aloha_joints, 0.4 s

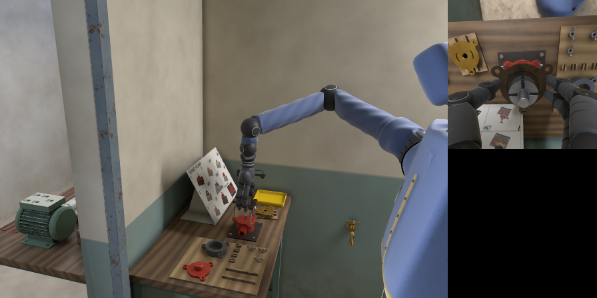R joints 109 52 -119 105 -74 8 52, 738 -387 153, 0 1 -100, 1 100 1, 83, tips 0 -53 177, 15 52 178, -15 52 178. Torso joints 735. Base. Camera 295 1045 882, 35 -89 -30, -93 -37 1
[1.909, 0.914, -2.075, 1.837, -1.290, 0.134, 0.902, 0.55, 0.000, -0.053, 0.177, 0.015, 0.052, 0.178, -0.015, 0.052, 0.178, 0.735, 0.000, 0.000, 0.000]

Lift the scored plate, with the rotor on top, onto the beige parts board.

[1.920, 0.866, -2.055, 1.901, -1.295, 0.141, 1.013, 0.45, 0.000, -0.035, 0.175, 0.015, 0.038, 0.177, -0.015, 0.036, 0.177, 0.735, 0.000, 0.000, 0.000]
